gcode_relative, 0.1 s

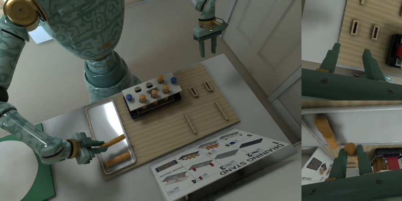R 545 -328 89, 23 60 -77, -97 20 -13, 20. L 562 277 181, 42 -15 -89, -33 -94 0, 44. Base. Camera 843 -305 912, -34 28 -89, 68 73 -3

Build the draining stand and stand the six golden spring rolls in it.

T1 G91 G1 X-3.0 Y10.4 Z14.9 A-3.5 B-2.6 C3.9 S18.8
